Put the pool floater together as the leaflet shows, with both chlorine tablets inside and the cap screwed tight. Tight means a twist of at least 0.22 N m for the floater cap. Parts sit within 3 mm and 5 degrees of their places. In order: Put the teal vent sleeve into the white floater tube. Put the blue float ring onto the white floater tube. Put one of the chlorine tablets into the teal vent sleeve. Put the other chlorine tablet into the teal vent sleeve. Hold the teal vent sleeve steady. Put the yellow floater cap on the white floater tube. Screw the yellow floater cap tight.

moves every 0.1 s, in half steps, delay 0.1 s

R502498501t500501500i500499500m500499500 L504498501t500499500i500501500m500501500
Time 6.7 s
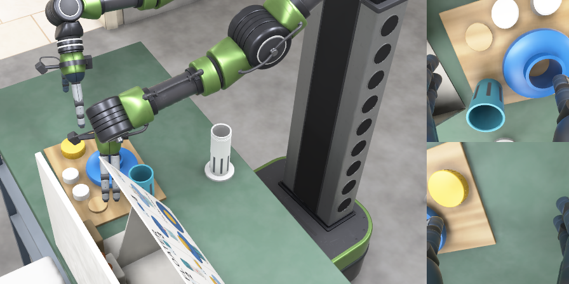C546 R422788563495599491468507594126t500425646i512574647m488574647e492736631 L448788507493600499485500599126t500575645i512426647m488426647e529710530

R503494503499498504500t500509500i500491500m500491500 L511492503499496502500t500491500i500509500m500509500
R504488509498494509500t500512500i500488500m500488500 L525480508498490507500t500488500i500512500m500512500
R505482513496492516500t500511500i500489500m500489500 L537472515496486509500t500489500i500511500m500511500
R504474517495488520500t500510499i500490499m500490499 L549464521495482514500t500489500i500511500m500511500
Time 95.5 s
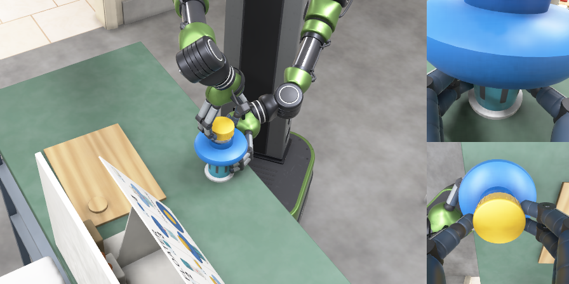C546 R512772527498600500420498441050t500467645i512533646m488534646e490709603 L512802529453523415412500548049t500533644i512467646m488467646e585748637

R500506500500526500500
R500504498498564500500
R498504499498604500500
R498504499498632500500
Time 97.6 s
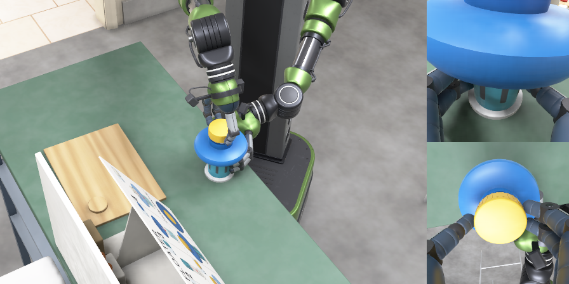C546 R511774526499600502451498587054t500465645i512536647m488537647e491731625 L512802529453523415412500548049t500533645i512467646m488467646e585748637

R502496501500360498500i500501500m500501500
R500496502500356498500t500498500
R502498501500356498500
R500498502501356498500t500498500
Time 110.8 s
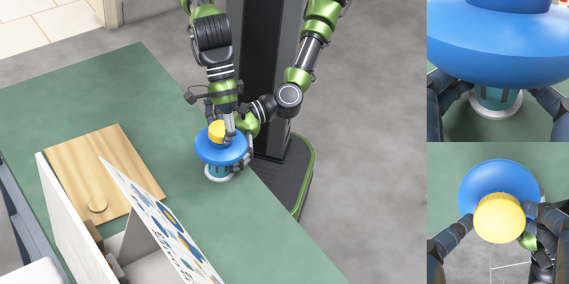C546 R511774527500600500465500594050t500467645i512534647m488534647e491733627 L512802529453523415412500548049t500534645i512467646m488468646e585748637

R500500502t500509498i500493499m500493499
Rt500503500i500498500m500498500
R500500502500492500500t500499500i500501500m500501500
R500500502500476500500t500498500i500502500m500502500
R500500502500436500500t500497500i500503500m500503500
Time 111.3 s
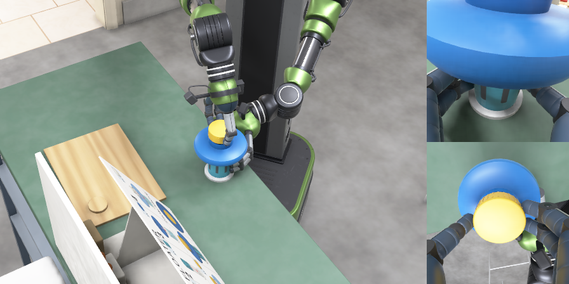C546 R511774527500600500463500593053t500465646i512535647m488535647e491733627 L512802529453523415412500548049t500534645i512467646m488468646e585748637

R500498502500396500500t500496500i500504500m500504500
R500498500500368500500i500503500m500503500
R502498500501360498500t500497500
R502498500501356498500
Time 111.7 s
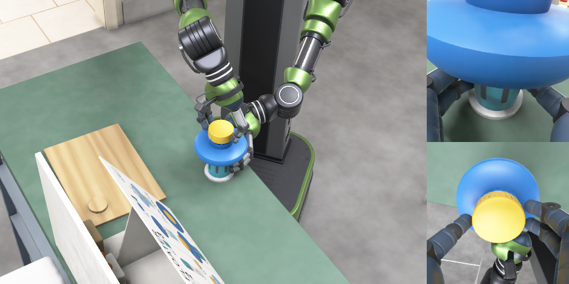C546 R511774527498600500415499553060t500462646i512538647m488539647e489730623 L512802529453523415412500548049t500534645i512467646m488468646e585748637

R502496501501356498500
R500498502501356498500
R500496502501364498500
R503496503501406498500
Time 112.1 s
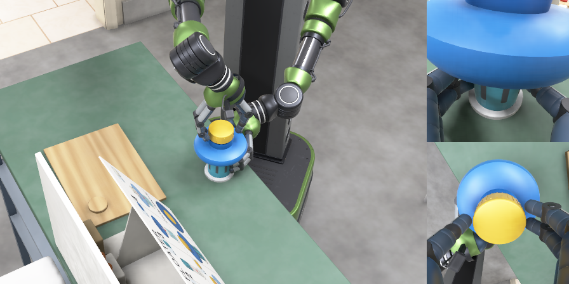C546 R511774527499600499405499468061t500460646i512539647m488539647e488718610 L512802529453523415412500548049t500534645i512468646m488468646e585748637

R501496504502452500500
hold
R499498502
hold
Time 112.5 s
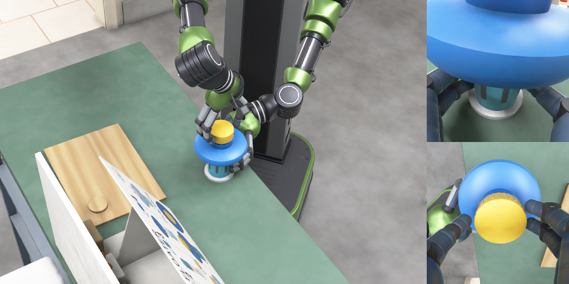C546 R512774527500600500420500440061t500460646i512539647m488539647e490709603 L512802529453523415412500548049t500534645i512467646m488468646e585748637

R500500500500502500500t500504500i500496500m500496500
R498500500500508500500t500505500i500495500m500495500
R498500500500512500500t500505500i500495500m500495500
R497500503500516500500t500505500i500495500m500500499
R499500502500524498500t500505500i500500499m500501500
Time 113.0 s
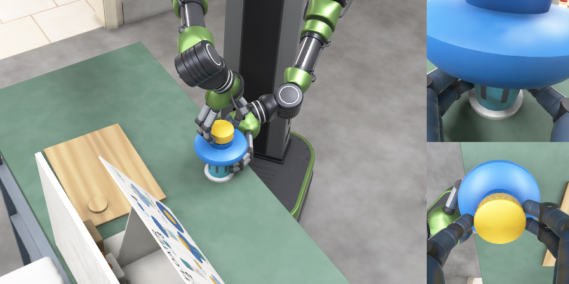C546 R512774527499600500418500443054t500464646i512535647m488536647e490710603 L512802529453523415412500548049t500534645i512468646m488468646e585748637

R498502500500560500500t500501500i500499500m500499500
R498502500500600500500t500504499i500496499m500494500
R498500500500630500500t500508498i500492499m500492499
R499500502500640498500t500512498i500490499m500491499
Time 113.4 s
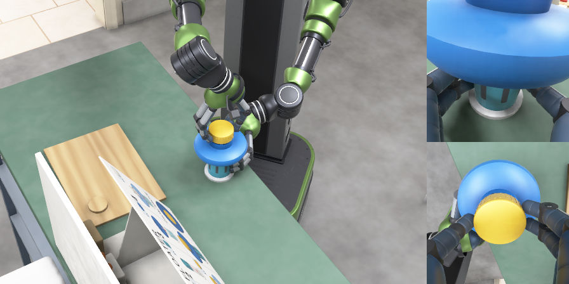C546 R512774527499600500404499473053t500466646i512535647m488536647e488716608 L512802529453523415412500548049t500534645i512468646m488468646e585748637

R499500502498642499500t500511498i500491499
R500500502498642500500t500512498i500491499m500491499
R500500502498640500500
R500500502498632500500
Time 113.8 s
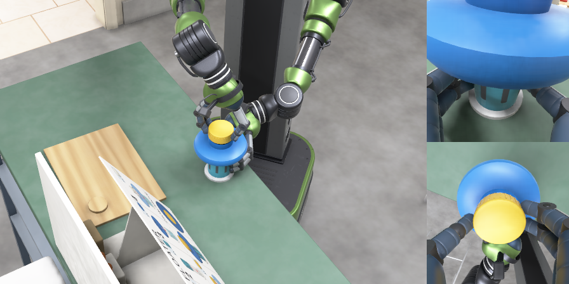C546 R511774527499600501417499556050t500467645i512533646m488535647e488729621 L512802529453523415412500548049t500534645i512468646m488468646e585748637

R502498501496592499500
R502498501496548501500
hold
hold
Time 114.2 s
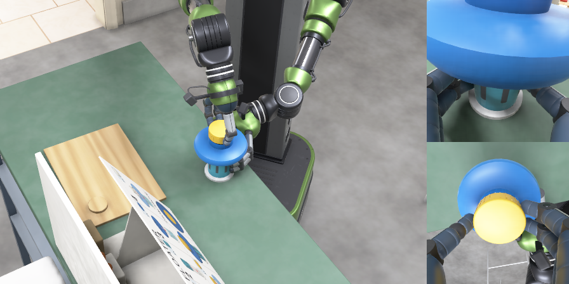C546 R511774527501600500464500593050t500467645i512533647m488535647e491733627 L512802529453523415412500548049t500534645i512467646m488468646e585748637

hold
R502500501t500509498i500493499m500493499
R502502501500496500500t500503500i500498500m500498500
R502500501500490500500t500499500i500501500m500501500
R502498501500476500500t500498500i500502500m500502500
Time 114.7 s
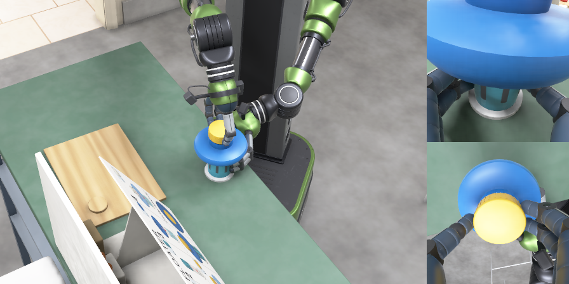C546 R511774527500600500466500594051t500467645i512534647m488535647e491733628 L512802529453523415412500548049t500534645i512467646m488468646e585748637

R502500501500446500500t500497500i500503500m500503500
R502500501500414500500t500496500i500504500m500504500
R500498500500394500500m500502500
R500498500500386500500t500497500
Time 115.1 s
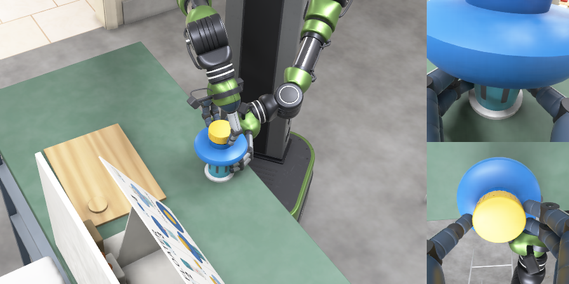C546 R511775527500600500441500581057t500463646i512537647m488538647e490732626 L512802529453523415412500548049t500534645i512467646m488468646e585748637

R500498500500386498500
R502498501501384498500
R500498502501386498500
R500498502500386500500
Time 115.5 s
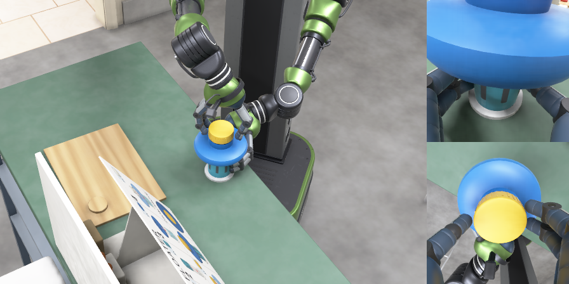C546 R512775527499600500403499523061t500461646i512539647m488539647e488725617 L512802529453523415412500548049t500534645i512467646m488468646e585748637

R500498502500386500500
R502498501502392500500
R502496501501424498500
hold
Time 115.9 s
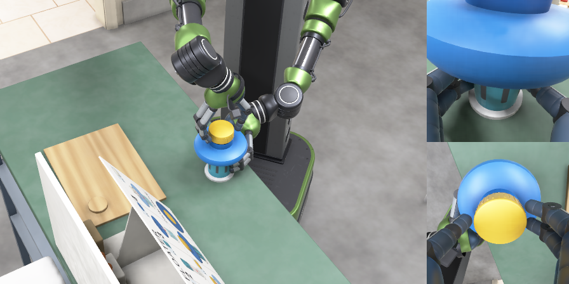C546 R512775527499600500411499455061t500461646i512539647m488539647e489713605 L512802529453523415412500548049t500534645i512467646m488468646e585748637

hold
hold
hold
R496500501500506502500t500505500i500495500m500495500
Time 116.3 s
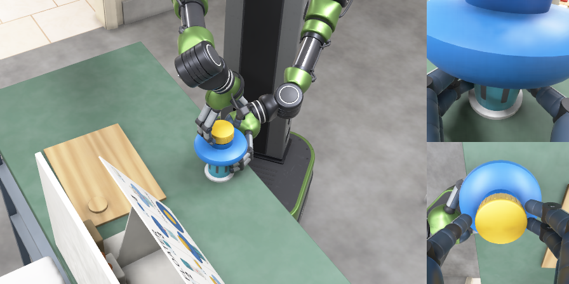C546 R512774527500600500419500441061t500461646i512539647m488539647e490709602 L512802529453523415412500548049t500534645i512467646m488468646e585748637

R494502501500512502500
R495502503500516500500t500505500i500495500m500495500
R497500503500524500500t500505500i500495500m500495500
R498500500498560500500t500501500i500499500m500499500
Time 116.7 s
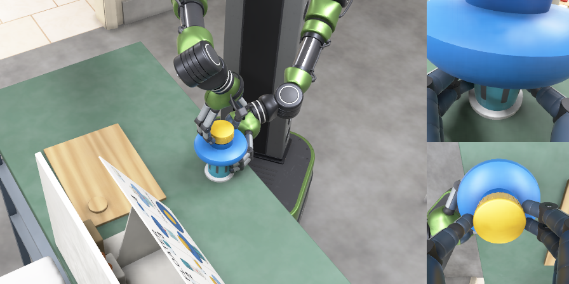C546 R512774527500600500416500445054t500465646i512535647m488536647e489710603 L512802529453523415412500548049t500534645i512467646m488468646e585748637

R498502500498600500500t500505499i500496499m500496499
R498500500500630500500t500509498i500494499m500494499
R498500500500640498500t500512497i500492498m500492498
R498500500500642498500m500492499
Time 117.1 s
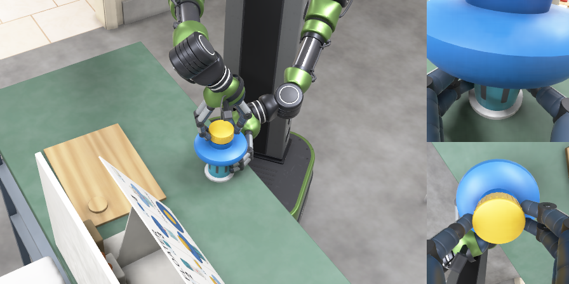C546 R511775527499600500400499493051t500465646i512534646m488534647e488720612 L512802529453523415412500548049t500534645i512467646m488468646e585748637

R498500500498642500500t500512498i500492499m500491499
R498500500498642500500t500512498
R498500500496634501500i500492499
R500498500496592501500
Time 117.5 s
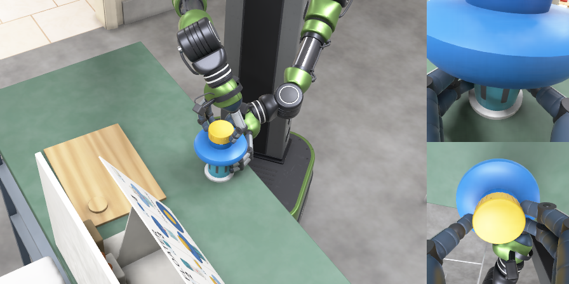C546 R511775527500600502431498572050t500466645i512533646m488534647e489730624 L512802529453523415412500548049t500534645i512467646m488468646e585748637

R500498500496546501500
hold
hold
hold
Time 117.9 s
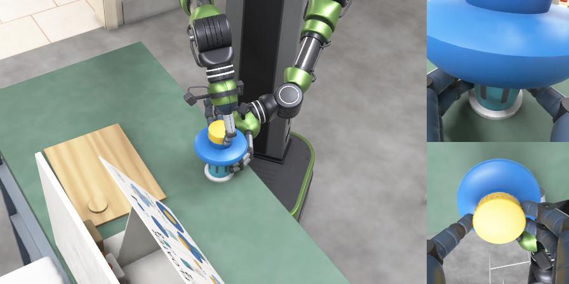C546 R511775527500600500465500594050t500466645i512533646m488534647e491733627 L512802529453523415412500548049t500534645i512467646m488468646e585748637

R500500500t500509498i500493499m500493499
Rt500503500i500498500m500498500
R500500502500492500500t500499500i500501500m500501500
R500498502500476500500t500498500i500502500m500502500
R500500502500436500500t500497500i500503500m500503500
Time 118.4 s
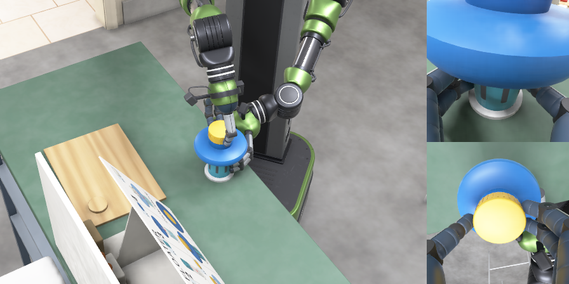C546 R511775527500600500462500593053t500465645i512535647m488535647e491733627 L512802529453523415412500548049t500534645i512467646m488468646e585748637

R500500502500396500500t500496500i500504500m500504500
R500498502500368500500i500503500m500503500
R500498502500358498500t500497500
R500496500501356498500
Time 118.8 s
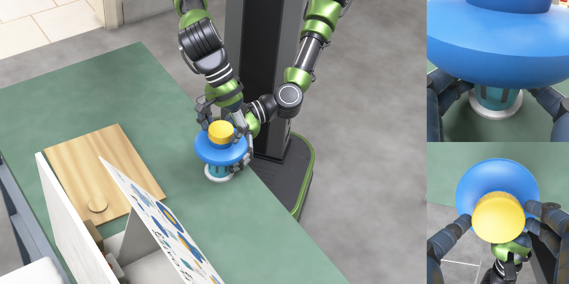C546 R511775527498600500415498553060t500461645i512538647m488539647e489730623 L512802529453523415412500548049t500534645i512467646m488468646e585748637

R502498500501356498500
R502498501501356498500
R503498503501366498500
R503496503503406497500
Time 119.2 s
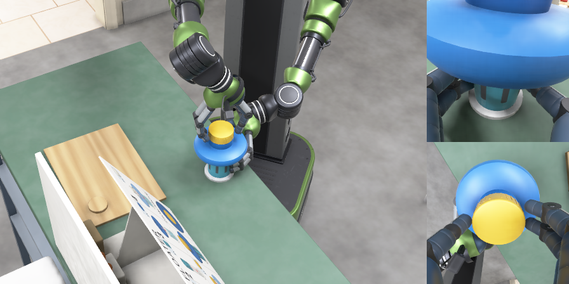C546 R511775527499600499405499468061t500460645i512539647m488539647e488718610 L512802529453523415412500548049t500534645i512467646m488468646e585748637

R501496504
R499498502502486500500
R499498502
hold
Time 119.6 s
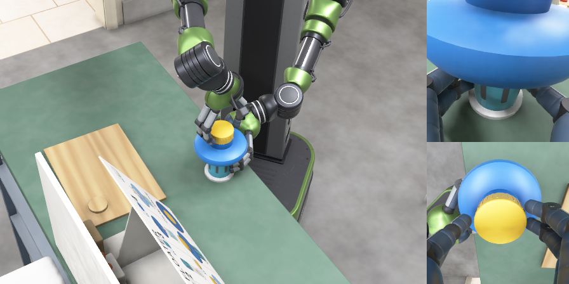C546 R512775527500600500420500441061t500460645i512539647m488539647e490709602 L512802529453523415412500548049t500534645i512467646m488468646e585748637

Rt500504500i500496500m500496500
R499500502500506500500t500505500i500495500m500495500
R499500502500512500500t500505500i500495500m500495500
R497500503500516500500t500505500i500495500m500499500
R499500502500524500500t500505500i500501500
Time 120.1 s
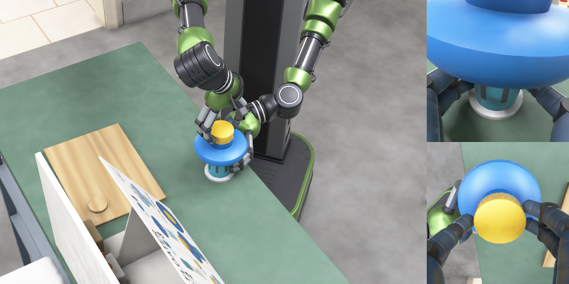C546 R512774527500600500418500443054t500464645i512535647m488536647e489710603 L512802529453523415412500548049t500534645i512467646m488468646e585748637

R498500500499560502500t500501500i500499500m500499500
R498500500499602502500t500504499i500496499m500495499
R496500501498630500500t500508498i500492499m500492499
R497500503500640498500t500511497i500491498m500490498
